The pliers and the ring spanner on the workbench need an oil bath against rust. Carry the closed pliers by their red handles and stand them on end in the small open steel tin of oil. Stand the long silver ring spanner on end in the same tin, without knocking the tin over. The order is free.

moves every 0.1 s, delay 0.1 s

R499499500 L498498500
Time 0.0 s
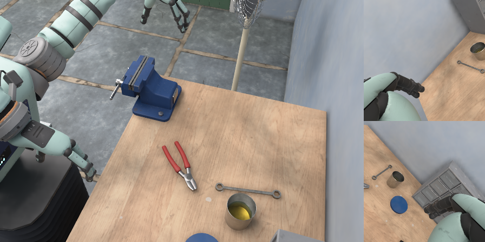C551 R448627327500600500596500472080t513490603i518589604m503590605e394600267 L488614418500600500404500528081t513510603i518411604m503410605e447618478

R500502499 L500502499
R501511499e498506500 L501511499e500508501
R501519499500500501500e497512501 L502520499500500501500e500515501
R501523499e499519500 L502523499e503521500
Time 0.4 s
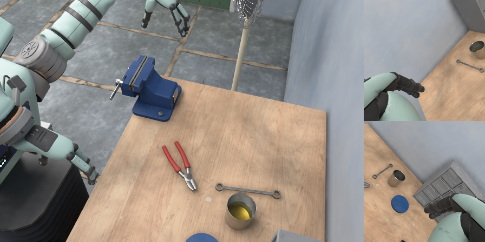C551 R448631327499600500596501472080t513490603i518589604m503590605e394601267 L488618418499600500404499528081t513510603i518411604m503410605e447620479

R500521499e500520499 L500520499e505523499
R497515500e500519500 L496514500e506522498
R494505501500500499500e498512501 L493505501500500499500e504514498
R493497501e497504501 L493497502
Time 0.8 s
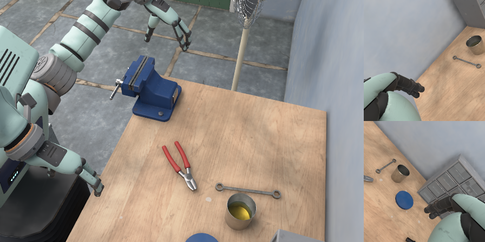C551 R449641327498600500596501472080t513490603i518589604m503590605e393609267 L489628418499600500404499528081t513510603i518411604m503410605e448630479

R495496501500500499500e498499501 L495495501500500499500
hold
hold
hold
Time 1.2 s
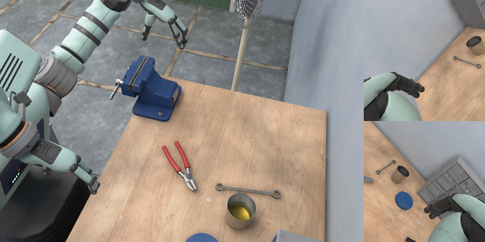C551 R447639327500600500596500472080t513490603i518589604m503590605e392610268 L487626418500600500404500528081t513510603i518411604m503410605e448631478

L501498499498498499500t500495501i500505501m500505500
L500496499496496497500
L501494498493493495500i500505501m500505500
L503492496489490493500t500496501m500501500
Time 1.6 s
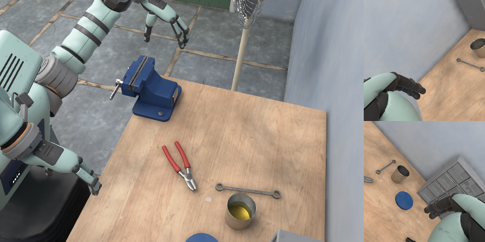C551 R448640327500600500596500472080t513490603i518589604m503590605e392610268 L488626418503600495403504523078t513506604i518416605m504415605e448631479

L505490493487488489500t500488501i500507501m500503500
L507490490485485486500t500498500i500501500m500501500
L510490485484484482500t500492501i500505501m500504500
L512491480485484478500t500505499i500498499m500501500
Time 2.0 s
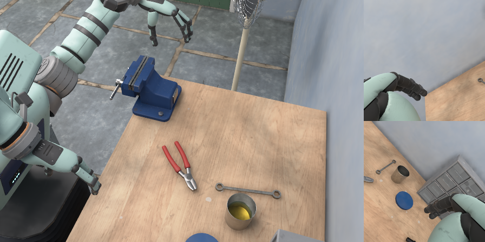C551 R448640327500600500596500472080t513490603i518589604m503590605e392610268 L493621412529593476404529496068t513499605i518420606m504417605e447633481

L514494474489485475500
L516497468493487473500i500497499
L517502463497491472500
L517506461502495472500e526500473
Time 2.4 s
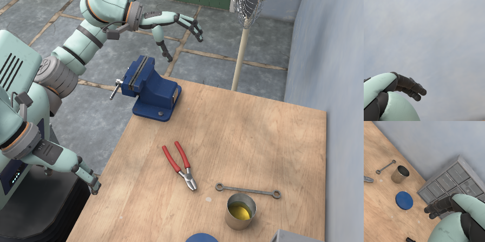C551 R448640327500600500596500472080t513490603i518589604m503590605e392610268 L501620401563573474422558475072t513503604i518418605m504418605e452632476

L516510460508499473500
L515514460512502474500
L514519462516506477500
L512522465520510480500
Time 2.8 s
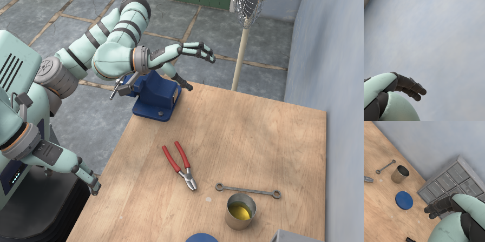C551 R448640327500600500596500472080t513490603i518589604m503590605e392610268 L510626381588543482454588490073t513503604i518418605m504418605e466636462

L510524471522513483500e507512497
L508525475523515486500
L506525480524516489500
L504525483525517492500
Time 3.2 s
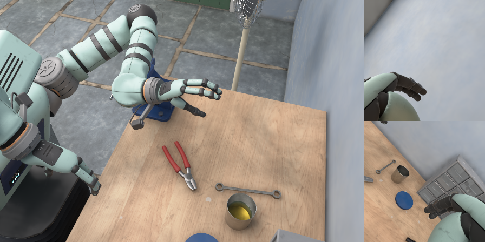C551 R448640327500600500596500472080t513490603i518589604m503590605e392609268 L514635370592532476474594524073t513503604i518418605m504418605e468640461

L502524488524518496500
L501524492524519498500
L499522496523519500500e487495515
L498521499522519502500e487492512
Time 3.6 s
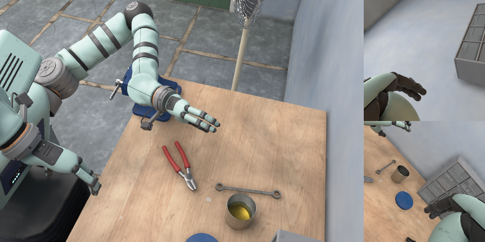C551 R448640327500600500596500472080t513490603i518589604m503590605e392610268 L515647364585537463492579561073t513503604i518418605m504418605e465641467

L497520501521519503500
L496520502521519504500
L495520502521520505500
L493518503520520506500
